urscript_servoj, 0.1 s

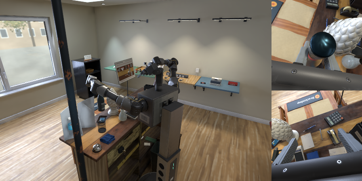R joints 136 45 -90 126 -84 1 -15, 527 -248 452, 71 11 -70, 15 -99 0, 96. L joints 111 25 -116 54 -40 49 -104, 744 190 312, 24 -65 -72, -94 -35 1, 32. Torso joints 909. Base. Camera -751 1010 1001, 68 -62 -38, -68 -74 0
servoj([2.3727, 0.7779, -1.5751, 2.1930, -1.4611, 0.0176, -0.2587]) # right
rq_move(32) # right
servoj([1.9330, 0.4434, -2.0277, 0.9419, -0.6979, 0.8470, -1.8211]) # left
rq_move(181) # left
set_torso([0.909])
set_base([0.000, 0.000, 0.0000])

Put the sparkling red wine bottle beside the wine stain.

servoj([2.3783, 0.7777, -1.5721, 2.2027, -1.4633, 0.0224, -0.2488]) # right
servoj([1.8802, 0.3242, -2.1072, 0.7288, -0.6378, 1.0042, -1.8801]) # left
rq_move(254) # left
set_base([0.000, 0.000, 0.0001])
